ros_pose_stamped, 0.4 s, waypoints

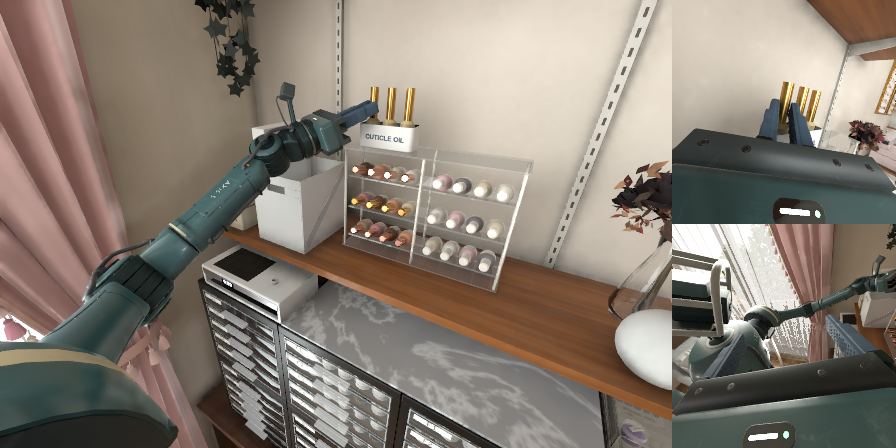R 333 -83 400, -37 91 -18, 93 38 -1, 110. L 657 341 301, 78 -52 34, -55 -84 -1, 15. Camera 105 50 371, 74 49 -46, 55 -83 0
right_pose: {position: {x: 0.3328, y: -0.0831, z: 0.3998}, orientation: {x: -0.431, y: -0.635, z: -0.354, w: 0.535}}
right_gripper: {position: 0.1100}
left_pose: {position: {x: 0.6570, y: 0.3409, z: 0.3011}, orientation: {x: 0.549, y: -0.166, z: 0.785, w: 0.233}}
left_gripper: {position: 0.0147}

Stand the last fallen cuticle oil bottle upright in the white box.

right_pose: {position: {x: 0.3332, y: -0.0831, z: 0.3997}, orientation: {x: -0.431, y: -0.634, z: -0.354, w: 0.535}}
left_pose: {position: {x: 0.6578, y: 0.3415, z: 0.2991}, orientation: {x: 0.548, y: -0.166, z: 0.786, w: 0.233}}
left_gripper: {position: 0.0297}
